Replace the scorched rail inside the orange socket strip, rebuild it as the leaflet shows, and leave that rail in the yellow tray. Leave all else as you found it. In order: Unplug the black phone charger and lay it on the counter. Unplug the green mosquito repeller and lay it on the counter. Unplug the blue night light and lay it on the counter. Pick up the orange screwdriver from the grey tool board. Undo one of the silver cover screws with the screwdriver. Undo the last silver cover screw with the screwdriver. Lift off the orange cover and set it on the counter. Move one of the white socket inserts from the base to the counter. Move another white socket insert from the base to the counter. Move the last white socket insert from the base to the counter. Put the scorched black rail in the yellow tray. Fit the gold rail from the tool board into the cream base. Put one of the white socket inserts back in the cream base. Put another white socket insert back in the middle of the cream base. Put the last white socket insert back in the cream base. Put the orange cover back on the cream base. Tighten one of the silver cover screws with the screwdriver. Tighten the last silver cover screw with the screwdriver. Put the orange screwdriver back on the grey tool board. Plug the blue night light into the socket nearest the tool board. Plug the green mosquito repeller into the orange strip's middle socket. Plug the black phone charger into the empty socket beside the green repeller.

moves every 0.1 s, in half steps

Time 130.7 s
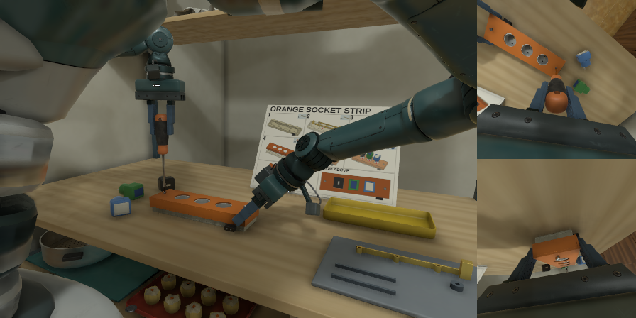C512 R504567408439574530455500411078e573497332 L453524432500600499400500502033e384479403

L500504500500380500500e494506498
L498504499500380500500
L498504499500380500500
L498504499500388500500
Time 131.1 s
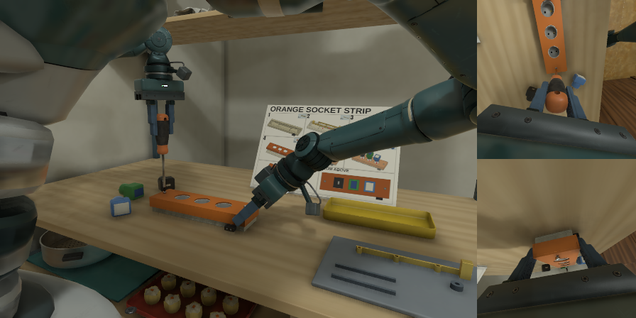C512 R504567408439574530455500411078e573497332 L453524432501600499435500424033e383481403

L500504500500428500500
hold
hold
L498504499500500500500
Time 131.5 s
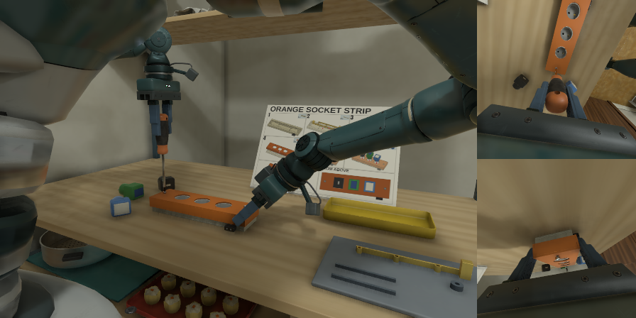C512 R504567408439574530455500411078e573497332 L453524432502600499461500408033e384482403

hold
L500502500
L500494500500510500500
L500486500500526500500
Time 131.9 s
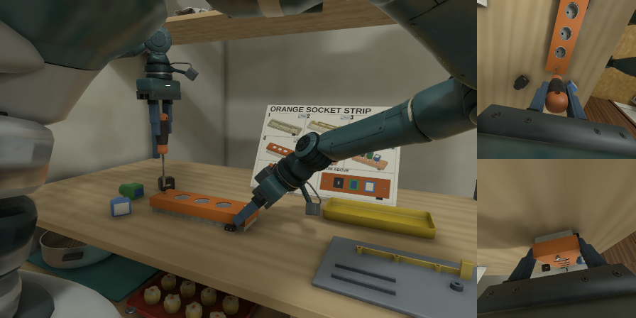C512 R504567408439574530455500411078e573497332 L453523432502600499457500410032e384482403

L498484499500562500500
L500492500500596500500e503484503
L499498502500612500500e503484503
L499500502500616500500
